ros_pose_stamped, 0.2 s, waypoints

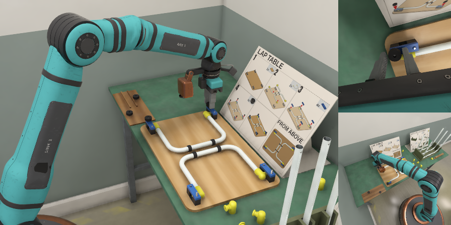R 842 200 760, 1 0 -100, -10 -100 0, 33. Camera 138 -903 1546, 36 76 -54, 90 -44 -1
pose: {position: {x: 0.8418, y: 0.2005, z: 0.7596}, orientation: {x: -0.999, y: 0.050, z: -0.003, w: 0.001}}
gripper: {position: 0.0328}

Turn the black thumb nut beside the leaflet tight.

pose: {position: {x: 0.8422, y: 0.2003, z: 0.7595}, orientation: {x: -0.989, y: 0.146, z: -0.003, w: 0.001}}
gripper: {position: 0.0015}
